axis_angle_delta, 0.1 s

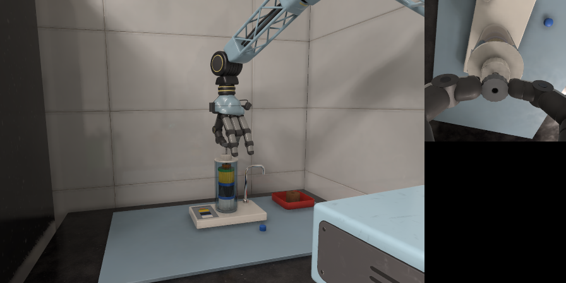R 844 25 269, 0 0 -100, -99 -12 0, 26, tips 0 -26 157, 30 96 176, 0 23 160, -30 96 176. Camera -33 414 415, 93 -35 -13, -36 -93 -1

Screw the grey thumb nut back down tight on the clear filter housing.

position: -0.1 0.0 -0.5; gripper: 1.1; thumb: 0.0 0.4 -0.2; index: 0.0 0.0 0.0; middle: 0.0 -0.8 -0.3; ring: 0.0 0.0 0.0
